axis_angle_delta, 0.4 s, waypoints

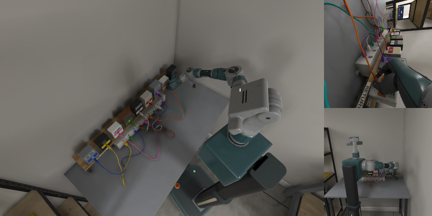R 685 -188 122, 67 19 -71, -27 96 1, 1, tips 16 35 123, 16 57 126, 7 45 63, -10 43 56, -22 42 51. Base. Camera 30 368 1119, 44 -33 -83, -60 -80 0

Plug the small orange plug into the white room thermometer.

position: -0.1 0.0 0.0; rotation: -0.56 -0.81 -0.14 0.2; gripper: 0.3; thumb: 0.0 -0.2 0.0; index: 0.0 0.1 0.0; middle: 0.0 0.0 0.0; ring: 0.0 0.0 0.0; little: 0.0 0.0 0.0
base: -0.1 0.0 -0.1
